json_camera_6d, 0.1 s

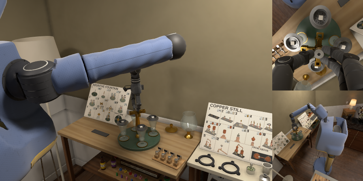R 8 112 1538, 6 93 35, -22 -33 92, 16, tips 0 -19 176, 15 20 179, -15 18 178. Base. Camera 891, -6 -93 -35
{"arm": {"position": [0.008, 0.112, 1.538], "rotation": [-0.973, 0.132, -0.187, -0.221, -0.329, 0.918], "gripper": 0.016, "thumb": [0.000, -0.019, 0.176], "index": [0.015, 0.020, 0.179], "middle": [-0.015, 0.018, 0.178]}, "base": [0.000, 0.000, 0.000]}

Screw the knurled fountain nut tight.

{"arm": {"position": [0.006, 0.112, 1.537], "rotation": [-0.979, -0.014, 0.202, 0.194, -0.353, 0.915], "gripper": 0.001, "thumb": [0.000, -0.007, 0.172], "index": [0.015, 0.008, 0.175], "middle": [-0.015, 0.010, 0.175]}, "base": [0.000, 0.000, 0.000]}
